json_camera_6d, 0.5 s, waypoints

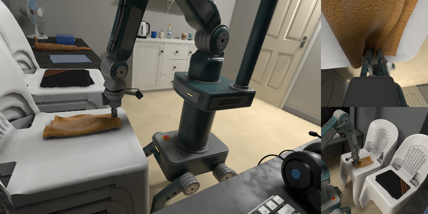R -179 44 680, -14 85 50, -38 -52 77, 12. Base. Camera 1054, 11 -89 -44
{"arm": {"position": [-0.179, 0.044, 0.680], "rotation": [-0.916, 0.081, -0.394, -0.376, -0.517, 0.769], "gripper": 0.012}, "base": [0.000, 0.000, 0.000]}

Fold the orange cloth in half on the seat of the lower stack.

{"arm": {"position": [-0.176, 0.050, 0.677], "rotation": [-0.916, 0.080, -0.394, -0.375, -0.524, 0.765], "gripper": 0.005}, "base": [0.000, 0.000, 0.000]}
